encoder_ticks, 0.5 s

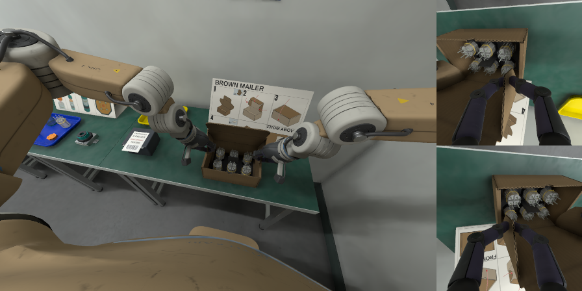R joints 99 19 -103 115 -63 -19 94, 400 -76 148, 34 26 -90, -4 96 26, 0, tips 0 -7 145, 0 7 146. L joints 99 28 -104 121 -63 -20 91, 400 122 149, 34 -25 -90, 2 96 -26, 0, tips 0 6 145, 0 -7 146. Torso joints 529. Base. Head 12 52. Camera 93 16 591, 60 13 -79, 21 -98 0
3170,2265,871,3362,1328,1826,3120,0,0,-7,145,0,7,146,3173,2370,867,3421,1334,1823,3079,0,0,6,145,0,-7,146,529,0,0,2048,2184,2640

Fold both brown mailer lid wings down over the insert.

3118,2243,818,3435,1332,1623,3160,0,0,8,137,0,-14,135,3105,2363,818,3495,1354,1607,3093,0,0,-8,137,0,16,133,529,0,0,2048,2183,2638
